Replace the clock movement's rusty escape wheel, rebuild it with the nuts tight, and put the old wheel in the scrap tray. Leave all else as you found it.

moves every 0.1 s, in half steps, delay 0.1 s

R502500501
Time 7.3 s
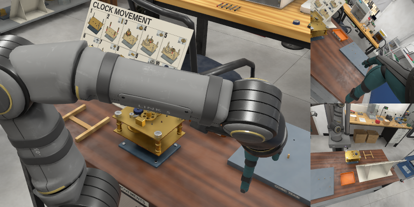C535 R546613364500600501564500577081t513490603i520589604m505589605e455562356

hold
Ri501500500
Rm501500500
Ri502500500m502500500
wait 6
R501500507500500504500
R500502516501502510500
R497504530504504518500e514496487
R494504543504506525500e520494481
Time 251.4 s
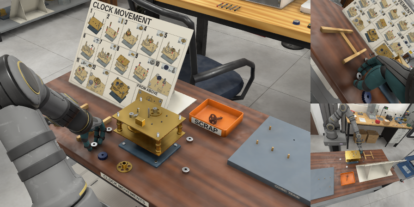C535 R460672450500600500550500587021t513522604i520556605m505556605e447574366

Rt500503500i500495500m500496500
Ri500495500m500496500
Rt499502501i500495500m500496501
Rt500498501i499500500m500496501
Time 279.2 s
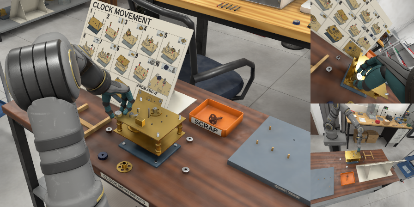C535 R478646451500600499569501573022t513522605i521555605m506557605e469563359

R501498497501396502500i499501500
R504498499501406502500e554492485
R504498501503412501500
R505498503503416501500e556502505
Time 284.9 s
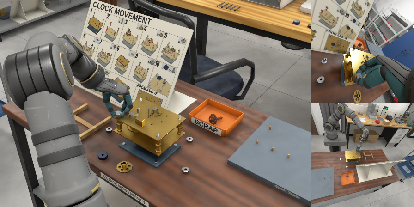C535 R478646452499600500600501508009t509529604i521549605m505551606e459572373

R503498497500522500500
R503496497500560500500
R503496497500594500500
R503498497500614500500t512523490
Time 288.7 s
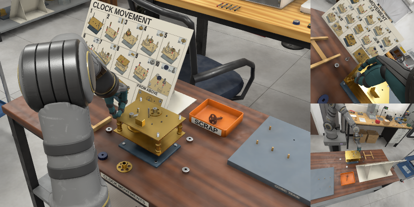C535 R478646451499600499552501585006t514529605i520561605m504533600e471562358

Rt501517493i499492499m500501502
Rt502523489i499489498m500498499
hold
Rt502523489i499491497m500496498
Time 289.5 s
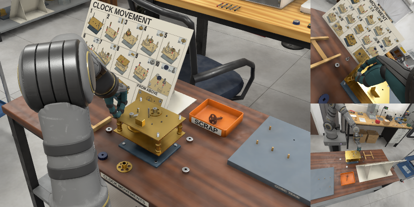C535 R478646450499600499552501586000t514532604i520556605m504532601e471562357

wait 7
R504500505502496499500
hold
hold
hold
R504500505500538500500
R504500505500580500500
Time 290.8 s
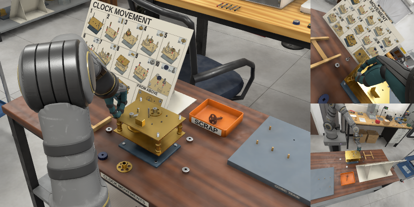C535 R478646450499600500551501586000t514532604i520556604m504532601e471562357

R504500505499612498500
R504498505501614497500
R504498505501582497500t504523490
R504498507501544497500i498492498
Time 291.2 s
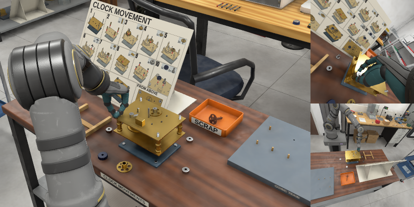C535 R477646450499600499588501548000t512532604i520556604m504532601e465566365

Rt505523490
R509500503
hold
hold
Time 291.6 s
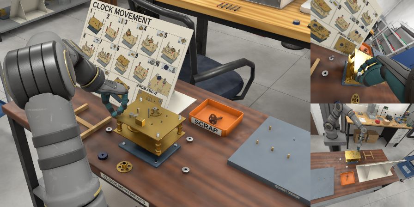C535 R477646451500600500595500530000t513533604i520556605m504532601e462569368

R511498501500540500500
R511498503500582500500
R511498503500612500500
R509500501500614500500
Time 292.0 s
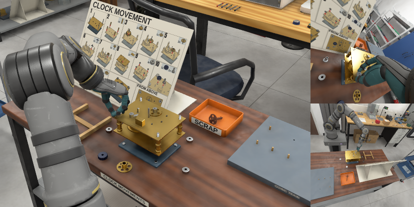C535 R477646451499600500600501503000t513532605i520556605m504532601e460571372

R509500503500584500500
Rt505523490
hold
hold
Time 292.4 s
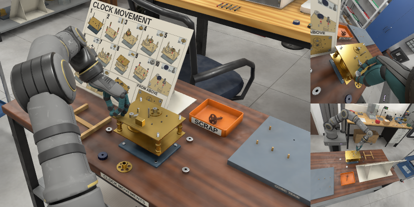C535 R477646450499600500591501460000t512533604i520556605m504532601e458581382

Ri499491497
hold
Rt503511496i499495499m500499499
R511500509t500501500i499500500m500499500
R511500509500478500500t500499500i500501500m500501500
R511500509500438500500t500499499i500502500m500502500
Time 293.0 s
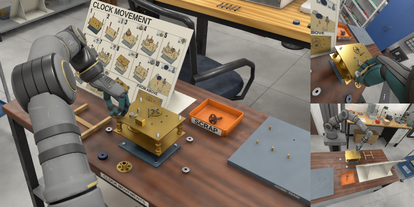C535 R477646451499600500591501459000t512531605i519557605m504531601e458581383

R510500505500402500500t500499499i500502500m500504501
R506500500502382499500t499500499i500503500m500506502
R504500499502374499500t499494499i500508500m500521505
R504500499500372500500t498493499i500506500m500527506
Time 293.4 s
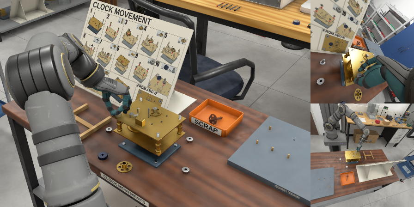C535 R477646452499600500599501510005t514527605i519560605m504530597e460574375

R506498498499372498500t499494500i500503501m501534508
R510498499500372500500t500498500i501499500m502537508
R502504499500392500500t500506500i501496500m501510507
R502506499502432499500i500495500m501505505
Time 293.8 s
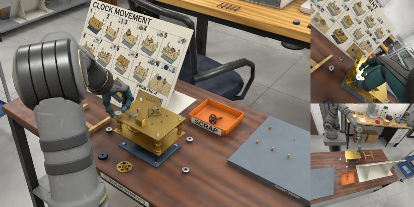C535 R478646452499600499562501579028t513523604i520563605m505563604e470563360

R500498500502468499500i500496500m500497501
Rt500499500i500495500m500495500
Ri500495500m500495500
Rt500499500i500495500
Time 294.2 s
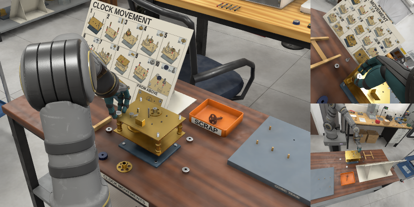C535 R478646452500600500550500586019t513524604i520557605m506556605e472563358

Rt500499500i500495500m500494500
Ri500495500m500495500
Ri500495500m500497500
Ri500495500m500500499
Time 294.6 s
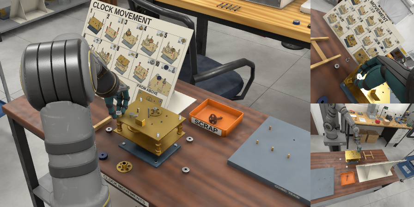C535 R478646452500600500550500586015t512524604i520552605m506552606e472563358

Ri500495500
Rt500503500i499499500m500497499
Rt501510497i499496498m499493498
Rt502518494i498492496m499489496
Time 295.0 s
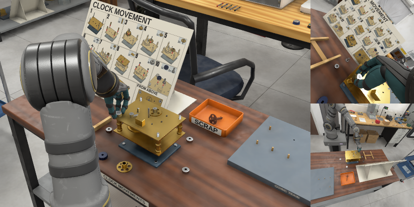C535 R478646452500600500550500586013t512525604i520549606m506552605e472563358

Rt502515495m499491496
Rm500491496
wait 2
R502498499500540500500t501514495
R502498499500582500500
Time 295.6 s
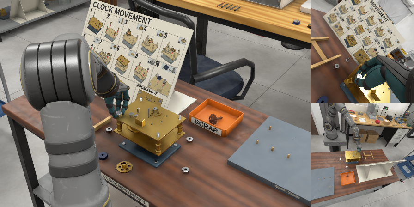C535 R478646452500600500551500586010t513527604i520548605m506550605e472563358

R502498499500614500500t501515495m499490496e444532554
R502498499502616499500t504517494i498492497m499488495
R501498497501584497500t506515495i498494498m499489495
Rt509517494i498493497m499487494
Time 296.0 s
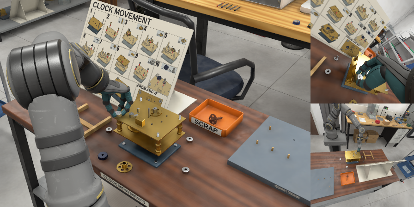C535 R478646452499600500591501542010t508527603i520547604m506551606e464567365

R503498495500516500500t507519493i498493497m498486493
Rt506520492i498492497m498485492
hold
hold
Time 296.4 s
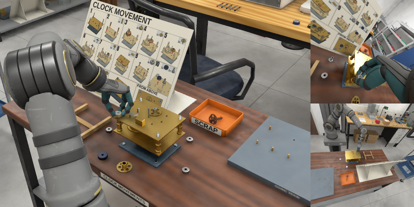C535 R478646452500600500595500530009t511528603i520547605m503550605e461569369

R503498497500540500500
R503498497500580500500
R504498499500612500500
R501500497498614501500
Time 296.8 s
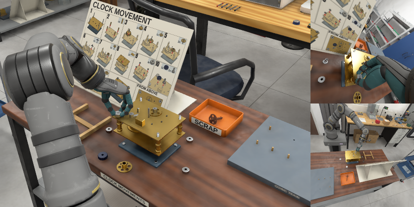C535 R478646452500600500600500504008t510528603i520547605m503550605e460572372

R501500496498584501500
Rt511520493
hold
Rt514520493i499495498m501484493
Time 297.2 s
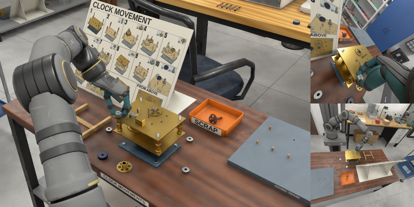C535 R478646453500600500592500460008t505528603i519545604m503552605e457582383

hold
hold
R501498497500500500500t504518493m501483492
hold
hold
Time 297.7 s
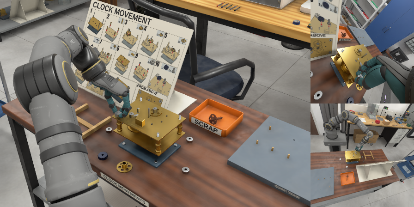C535 R478646453500600500591500459007t514529604i520544604m504552606e457583384

Rt500517493i498495498m500482491
Rt496514494m499482491
hold
R496498495t498507497i500498499m501491496
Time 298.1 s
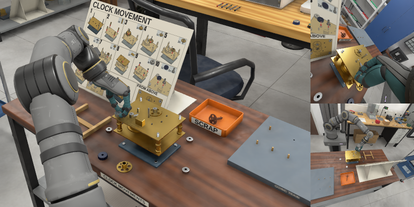C535 R479646453501600500591499459001t518533602i519543603m503550605e458583384

R496498493t501500500i501500500m495499500
R493498492501476502500t500499500i501502500m495501500
R495498491499438503500i500502500m498501500
R498498492499402503500t499498500i500502500m499501499
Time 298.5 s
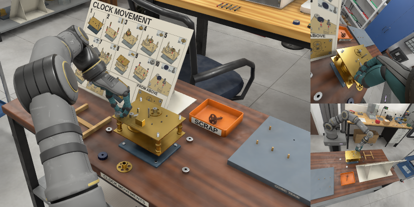C535 R478646453501600500592500461004t519532603i520544604m504553606e457582383

R498498492498382501500t499497500i500502500m499502499
R498500494500374500500t496492501i500508500m500504499
R500500494500372500500t492490502i500511501m501503500
R501500496500370500500t491490501i500511501
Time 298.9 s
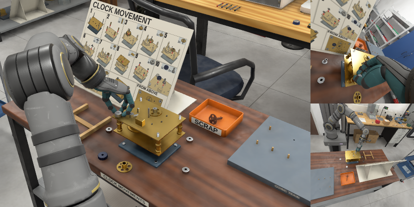C535 R478646452500600500598500519011t520528603i520549604m503554605e460571371

R499500496498370501500t492492501i500505501m502501500
R499498496500394500500t498505501i500497501m502495500
R499498498502432499500t501507500i500496500m501495500
Rt502508500i500495500m500495500
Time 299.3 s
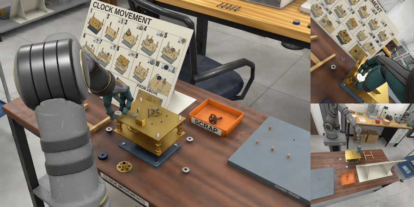C535 R478646452500600499561501579025t511519605i520557605m505556605e469563360

Rt501507500i500494500m500495500
Rt501501500m500499500
Ri500494500
Rt501504499i500498499m500498499
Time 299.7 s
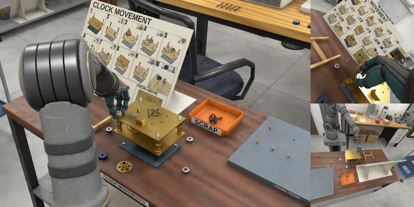C535 R478646452500600500550500587013t512526605i520551606m505551606e471563358

Rt501513496i499495498m500493497
R501500497500506500500t502520494i498493497m500490496
R500498500498540501500t502520493i498492497
R500498500498580501500m499491496
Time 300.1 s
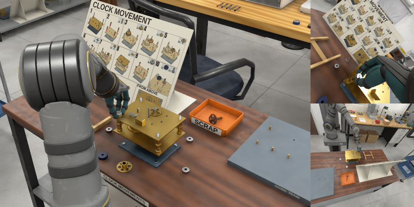C535 R478646451500600500552500585010t512527605i520550605m506551606e471563358

R503498501500610500500t502518494
R502498499502616499500t504519493m499489495
R504498499502584499500t507517494
Rt510520493i498492497m499488494
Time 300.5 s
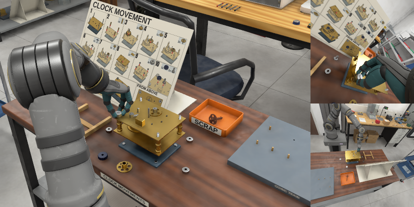C535 R478646452499600500591501542009t506528604i520548605m506551606e465567365

R501498497500516500500t512522492i498491497m498487494
Rt513524490i498490496m498486493
hold
Ri497488495m500489494
